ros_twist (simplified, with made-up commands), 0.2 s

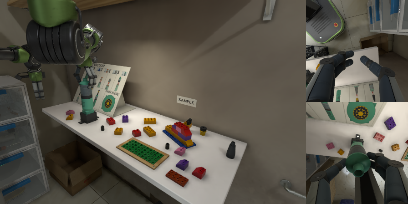R 407 -23 193, -1 -1 -100, -16 -99 1, 44, tips 0 -30 144, 12 30 146, -12 32 146. L 399 276 102, 0 0 -100, 63 77 0, 15, tips 0 17 146, 12 -16 147, -12 -16 147. Base. Camera -256 -548 380, 91 24 -32, 27 -96 3

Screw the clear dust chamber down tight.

right_twist: {linear: {x: 0.002, y: -0.002, z: -0.001}, angular: {x: -0.01, y: 0.00, z: -1.64}}
right_gripper: {position: 0.030}
right_thumb: {thumb_x: 0.000, thumb_y: -0.013, thumb_z: 0.009}
right_index: {index_x: 0.000, index_y: 0.009, index_z: 0.004}
right_middle: {middle_x: 0.000, middle_y: 0.005, middle_z: 0.004}
left_twist: {linear: {x: 0.000, y: 0.000, z: 0.000}, angular: {x: 0.00, y: 0.00, z: 0.00}}
left_gripper: {position: 0.016}
left_thumb: {thumb_x: 0.000, thumb_y: 0.000, thumb_z: 0.000}
left_index: {index_x: 0.000, index_y: 0.000, index_z: 0.000}
left_middle: {middle_x: 0.000, middle_y: 0.000, middle_z: 0.000}
cmd_vel: {linear: {x: 0.000, y: 0.000}, angular: {z: 0.00}}
